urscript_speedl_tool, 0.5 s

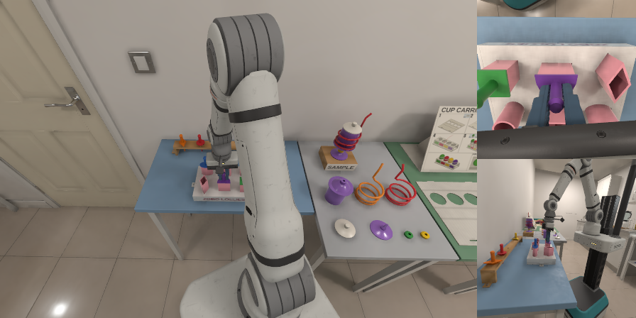R -59 655 506, 0 100 0, -100 0 -8, 15. Base. Head -25 48. Camera 768, 0 74 68, 100 0 0

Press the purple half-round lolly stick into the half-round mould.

speedl(in_tool([0.000, 0.000, 0.005, 0.00, 0.00, 0.00]), a=5)
rq_move(180)
set_base([0.000, 0.000, 0.000])
set_head([0.00, 0.00])
